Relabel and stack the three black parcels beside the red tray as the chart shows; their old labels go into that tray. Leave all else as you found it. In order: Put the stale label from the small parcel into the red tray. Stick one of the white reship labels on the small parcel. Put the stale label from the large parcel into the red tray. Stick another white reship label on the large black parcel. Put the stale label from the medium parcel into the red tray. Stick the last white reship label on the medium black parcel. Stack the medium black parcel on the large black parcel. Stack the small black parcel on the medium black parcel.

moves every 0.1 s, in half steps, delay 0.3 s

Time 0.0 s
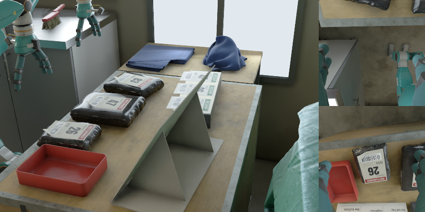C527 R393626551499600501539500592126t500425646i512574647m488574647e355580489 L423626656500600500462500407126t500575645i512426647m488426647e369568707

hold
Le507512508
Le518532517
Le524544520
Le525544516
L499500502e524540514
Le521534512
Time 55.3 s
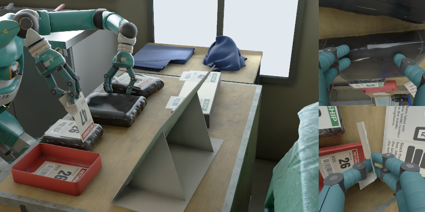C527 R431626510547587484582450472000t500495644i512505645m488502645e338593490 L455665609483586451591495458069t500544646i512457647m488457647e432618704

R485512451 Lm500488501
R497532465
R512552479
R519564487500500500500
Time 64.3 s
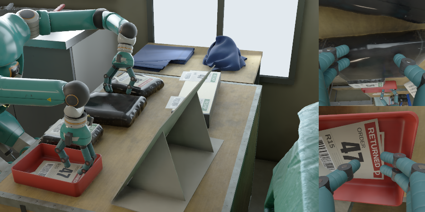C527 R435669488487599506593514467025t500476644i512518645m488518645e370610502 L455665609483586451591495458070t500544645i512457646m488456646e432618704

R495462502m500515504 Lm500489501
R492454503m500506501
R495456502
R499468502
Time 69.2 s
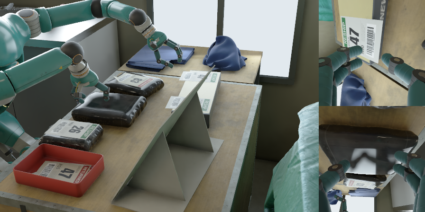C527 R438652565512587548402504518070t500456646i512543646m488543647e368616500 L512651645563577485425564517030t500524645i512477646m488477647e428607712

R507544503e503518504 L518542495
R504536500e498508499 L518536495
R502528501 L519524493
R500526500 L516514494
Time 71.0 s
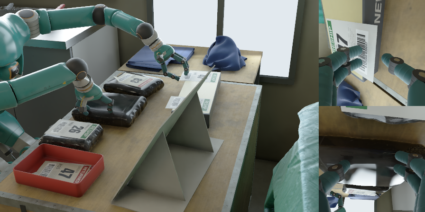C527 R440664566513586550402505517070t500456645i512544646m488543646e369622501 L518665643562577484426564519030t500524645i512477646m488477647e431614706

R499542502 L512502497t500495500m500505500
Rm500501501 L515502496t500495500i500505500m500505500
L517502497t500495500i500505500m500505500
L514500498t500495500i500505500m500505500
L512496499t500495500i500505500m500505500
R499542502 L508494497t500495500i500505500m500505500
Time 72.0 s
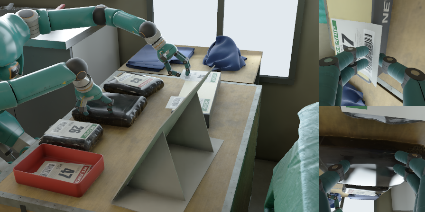C527 R440664566513586550402505517070t500456646i512544647m488543646e369622501 L522663642562576484426564519007t500512645i512488647m488488647e432614704

L505494498t500496498i500503498m500504498
Rt500499501m500502502 L507490499500502500500t500491495i500507496m500507496
L508486497t500486492i500510495m500510494
L511474496m500510495e501480494
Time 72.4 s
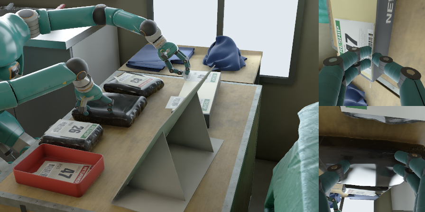C527 R440664566513586550402505517070t500456645i512543647m488542646e369622501 L522661642562577484426564519000t500508646i512493647m488493647e432613703

Ri500497501 L513460495499500497500t500487493
Rm500502501 L520442494499500493500
Ri500496501m500502501 L528424493497500488500
L530424492495500487500
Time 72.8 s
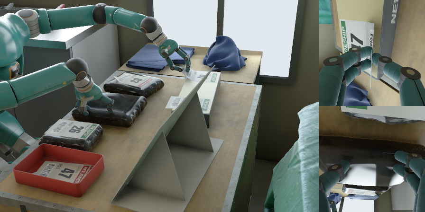C527 R440664566513585550402505517070t500456645i512543647m488543647e369622501 L523657642562576484426565519000t500506645i512494646m488494646e432611702

L530426492495500487500
L518422495498500490500
Rm500503501 L504428500501500494500
L497440501499500497500
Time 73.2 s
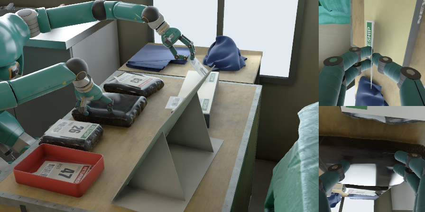C527 R440664566513585550402505517070t500456646i512543647m488543647e369622501 L529643641568571482431570518000t500506645i512494646m488494646e433607700

L496458500
L499480502
Rt500498500i500496500
L504506500
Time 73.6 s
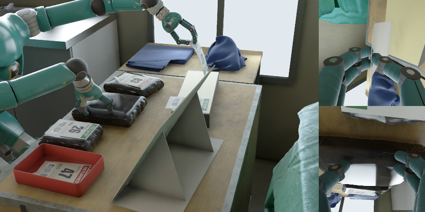C527 R440664566513585550402505517070t500456646i512543647m488542647e369622501 L530626640572567481435574517000t500506645i512494646m488494646e432601699

hold
Rm500504501
hold
hold
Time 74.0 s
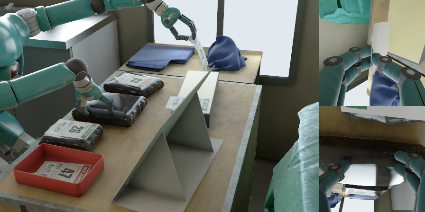C527 R440664566513585550402505517070t500456645i512543647m488542646e369622501 L529623640572567481435574517000t500506645i512494646m488494646e432600699

L505506498
Li500510495
Rm500505501
Rt500499501
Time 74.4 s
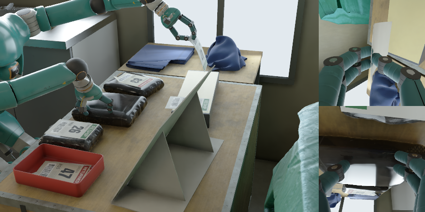C527 R440664566513585550402505517070t500456645i512543646m488542646e369622501 L529623640572567481435574517000t500506645i512494646m488494646e432600699

hold
Ri500495501 L498504495
L484504483501500503500
L465504466502502505500
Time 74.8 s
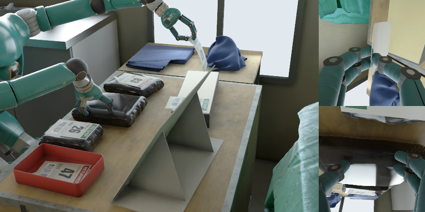C527 R440664566513585550402505517070t500456645i512543646m488543646e369622501 L529624640572567481435574517000t500506645i512494646m488494646e432600699

Rt500498501 L443504447503502508500
Rm500505502 L427504435504502511500
L421504429505502513500
L420504427505502513500
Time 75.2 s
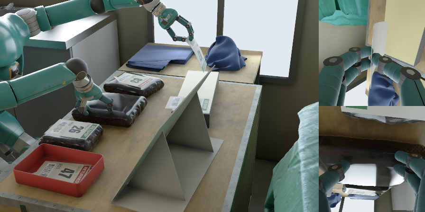C527 R440664566513585550402506517070t500456645i512544646m488543646e369622501 L525624637571568481434573518000t500506645i512494646m488494646e432599699

L418504426503502512500
L420504427503502512500
Rm500506501 L420506427503502512500
L418504426503502512500
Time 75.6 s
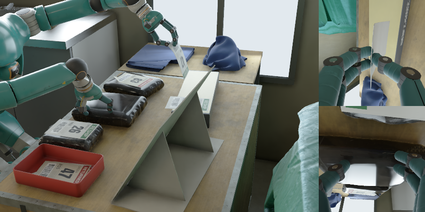C527 R440664566513585550402506517070t500456646i512543647m488542647e369622501 L509624624566573482429568520000t500506645i512494646m488494646e432596695

Rt500498500 L420504427505502513500
L420504427505502513500
L420506427503502512500e497482437
Ri500494500 L421508429503502512500
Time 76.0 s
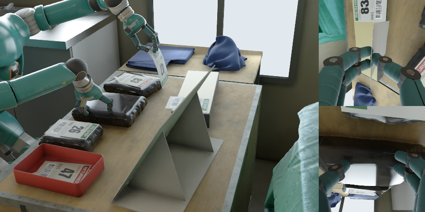C527 R440664566513585550402506517070t500456646i512543647m488543647e369622501 L488624607558579483424561523000t500506645i512494646m488494646e433594686

L428516437503502512500
L442528450502502510500
Rm500507501 L463542476
L474550499
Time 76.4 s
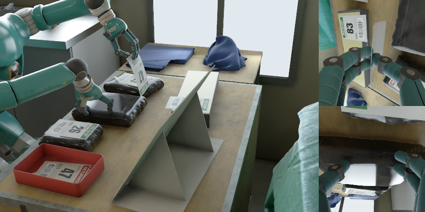C527 R440664566513585550402505517070t500456645i512543647m488542647e369622501 L470625591551585485419553525000t500506645i512494646m488494646e433591673

L470544512
L460536514501500503500
L456534514502500505500
L458536513504500511500
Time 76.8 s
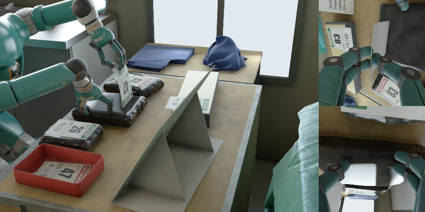C527 R440664566513585550402505517070t500456645i512543647m488542646e369622501 L459633585548587485417550526000t500506645i512494646m488494646e433593668

L463538513506500516500
L466542511507500523500
Rm500508502 L472544509510500531500
L480544506511500534500
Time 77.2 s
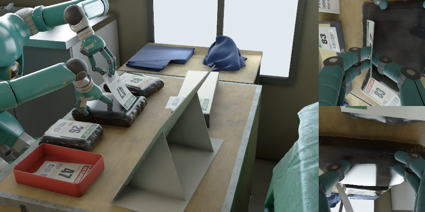C527 R440664566513585550402505517070t500456645i512543646m488543646e369622501 L451639588546588486416548527000t500506645i512494646m488494646e434596670

L487542505512500536500
Rm500508501 L492540503513500539500
L495540502513502539500
Rt500498501 L497538501510502536500
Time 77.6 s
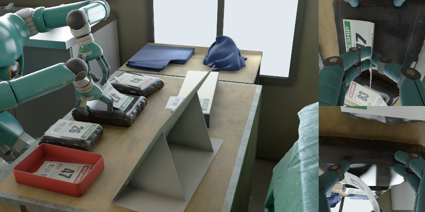C527 R440664566513585550402505517070t500456645i512543646m488543646e369622501 L442649591526596492408527529000t500506645i512494646m488494646e435600670

L502536501510500531500
L503528499507500523500
Ri500494501m500508501 L503516499504500511500
L505506498501500503500
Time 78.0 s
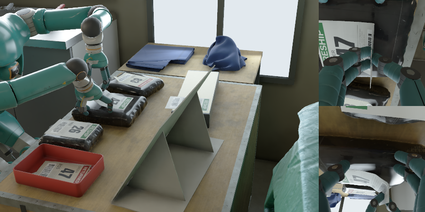C527 R440664566513585550402505517070t500456645i512543646m488543646e369622501 L439657592499600500405498531000t500506645i512494646m488494646e435607666

hold
hold
L503502499
Rm500509501 Lt500489495m500508497
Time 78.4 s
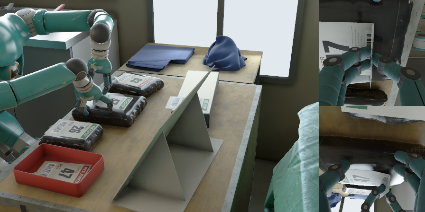C527 R440664566513585550402506517070t500456646i512543647m488543646e369622501 L439660592488599504405488530000t500506645i512494646m488494646e435610663

Lt500495498i500504498m500503499
L505502498500498500500t500501500i500499500m500499500
L505502498501498503500t500502500i500498500m500498500
L505504498502500505500t500503500i500497500m500497500
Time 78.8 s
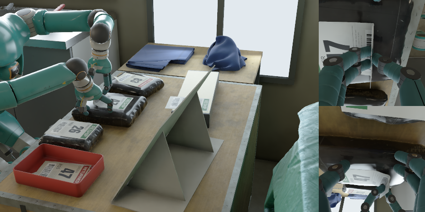C527 R440664566513585550402506517070t500456646i512543647m488543647e369622501 L439660592488599504405488530000t500506645i512494646m488494646e435610663

Rt500497500 L505506498502500505500t500504500i500496500m500496500
L505506498502500505500t500512500i500490500m500490500
L505506498502500505500t500523500i500482501m500482501
L507506499502500505500t500532499i500477501m500476501
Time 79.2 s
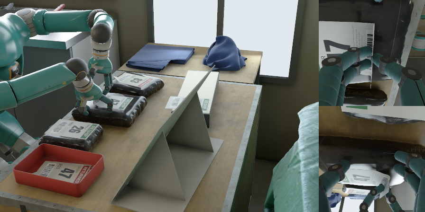C527 R440664566513585550402506517070t500456646i512543647m488543647e369622501 L439660592487599504405486529000t500508645i512492646m488492646e435610663

Ri500494500 L505506498501500507500t500529498m500482500
L505506498t500521498
L507508499502500505500t500505500
L510508498502500505500t500493502i500498500m500498500
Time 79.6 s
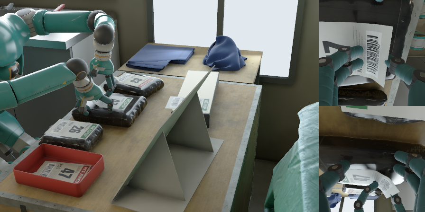C527 R440664566513585550402505517070t500456645i512543647m488543647e369622501 L440661592484599505406483529029t500525645i512479647m488479647e434610661

L508510497502500505500t500489502
L508510497502500505500
L508512497501500503500
Rm500510501 L510514498500500500500
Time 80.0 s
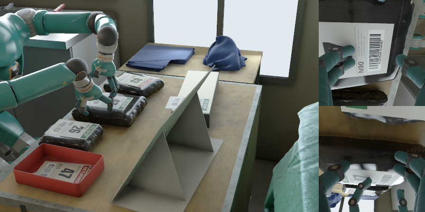C527 R440664566513585550402505517070t500456645i512543646m488543646e369622501 L440662592479598506407478529062t500545644i512465647m488465647e434611660

L510518498499500497500i500497500
L510520498499500497500m500496501
Ri500494501 L510518498499500497500i500493501m500493501
L510518498499500497500i500491502m500491502
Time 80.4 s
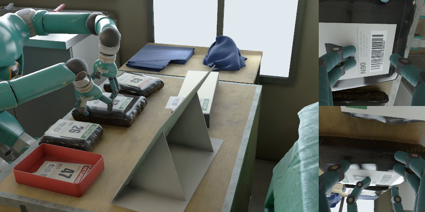C527 R440664566513585550402505517070t500456645i512543646m488543646e369622501 L441662591478597507407477529052t500537646i512468646m488468646e434612659

L510516498i500490502m500489502
Rm500511501 L509516500500500500500i500489502m500488502
Rt500498501 L507516499i500488502m500487502
Li500487502m500486503
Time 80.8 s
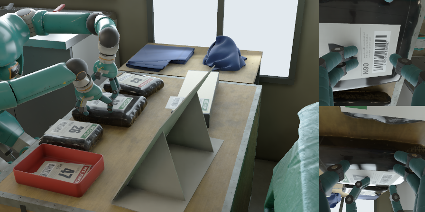C527 R440664566513585550402505517070t500456645i512543646m488542646e369622501 L442663591481598506406480529049t500537646i512470645m488471645e434612659

Li500486502m500485503
L495516497i500485502m500484502
Ri500495501 L480518495m500484502
Rm500512501 L468518492i500488502m500485502
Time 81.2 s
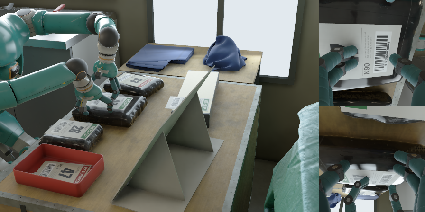C527 R440664566513585550402505517070t500456646i512543647m488542646e369622501 L443663591483598505406482529051t500537646i512469646m488469645e434612659

L460520490
L454522494i500497501m500495501
L451524501i500502501m500501501
L449524509i500507500m500508501
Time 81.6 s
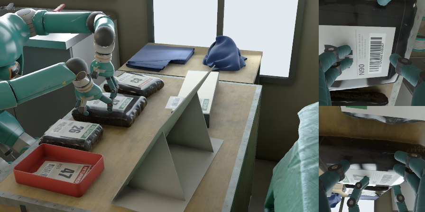C527 R440664566513586550402505517070t500456646i512543647m488543647e369622501 L439662590484599505406483528062t500537646i512458647m488458647e434611660

Ri500494500 L448524516i500510500m500514501
L459522527i500511500m500519501e504508524
L473522538i500507499m500524501
Rt500497500 L500522547503500508500m500526501
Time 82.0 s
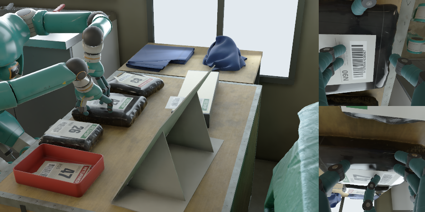C527 R440664566513585550402505517070t500456646i512543647m488543647e369622501 L430662590486599504405486529071t500537646i512452647m488446646e435611662

L524522547502500505500m500522500
L547520527503498504500i500501500m500515500
L564518501502498501500
L573516486i500494502m500499501
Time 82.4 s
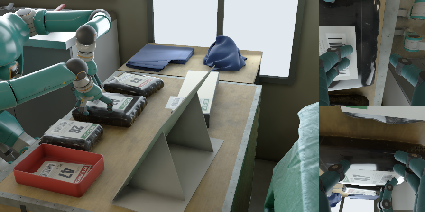C527 R440664566513585550402506517070t500456646i512543647m488543647e369622501 L424662595486599504406485530060t500537646i512463647m488456646e436611669

L576514480501500498500i500490503m500494502
L574514480499500497500i500488503m500490502
L574516480500498496500i500486503m500487502
Rm500513500 L575516478500498496500i500485503m500486502
